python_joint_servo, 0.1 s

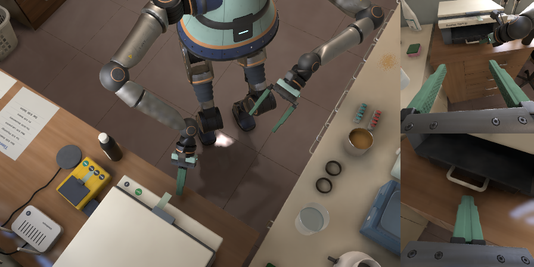R joints 87 54 -125 101 -159 64 117, 545 -393 58, 65 -43 -63, -56 -83 -1, 0. L joints 68 38 -83 114 -135 27 32, 465 -62 216, 42 -82 -38, -88 -47 5, 80. Torso joints 322. Camera 907 -385 1281, -40 10 -91, 34 94 -5
right.servo_j([1.525, 0.944, -2.174, 1.763, -2.773, 1.124, 2.042])
right.gripper.move(0.000)
left.servo_j([1.189, 0.658, -1.440, 1.998, -2.356, 0.466, 0.559])
left.gripper.move(0.080)
torso.move(0.322)

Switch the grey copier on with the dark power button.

right.servo_j([1.617, 1.073, -2.161, 1.941, -2.726, 1.200, 1.960])
